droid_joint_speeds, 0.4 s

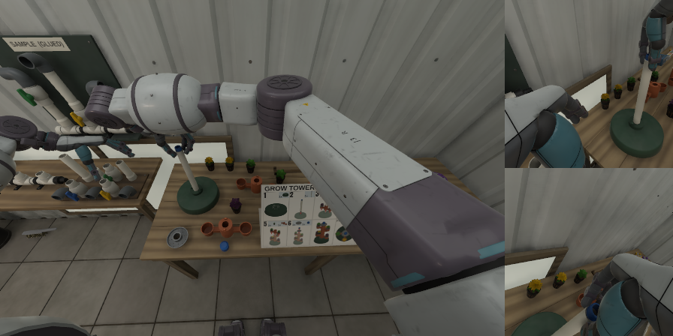R joints 98 -11 -94 74 64 -116 139, 630 266 337, 0 0 -100, 53 -85 0, 23, tips 15 35 153, 32 76 154, 6 80 155. L joints 37 70 -23 81 111 -71 -29, 613 540 282, -21 -37 -90, -87 50 0, 119, tips 22 14 152, 30 -130 154, 6 -130 154. Torso joints 548. Base. Camera 133 -3 785, 66 -2 -75, -4 -100 0

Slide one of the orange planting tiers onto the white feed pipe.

[0.24, 0.07, -0.06, 0.22, 0.25, 0.02, -0.32, 0.61, 0.012, -0.018, 0.003, -0.004, 0.027, 0.003, 0.001, 0.018, 0.000, 0.00, 0.00, 0.00, 0.00, 0.00, 0.00, 0.00, 0.00, 0.000, 0.000, 0.000, 0.000, 0.000, 0.000, 0.000, 0.000, 0.000, 0.000, 0.000, 0.000, 0.000]
